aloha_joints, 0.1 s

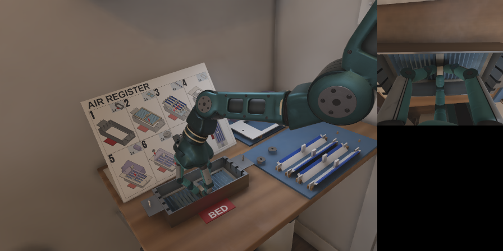R joints -31 15 67 27 -57 135, 407 244 26, -10 -6 -99, -38 -92 9, 17, tips 0 -17 151, 15 9 153, -13 8 152. Torso joints 841. Base. Camera -96 422 525, 83 -27 -49, -37 -92 -12
[-0.536, 0.261, 1.163, 0.478, -1.002, 2.351, 0.11, 0.000, -0.017, 0.151, 0.015, 0.009, 0.153, -0.013, 0.008, 0.152, 0.841, 0.000, 0.000, 0.000]

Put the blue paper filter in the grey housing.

[-0.534, 0.260, 1.180, 0.474, -1.018, 2.358, 0.12, 0.000, -0.018, 0.152, 0.014, 0.008, 0.152, -0.013, 0.008, 0.152, 0.841, 0.000, 0.000, 0.000]
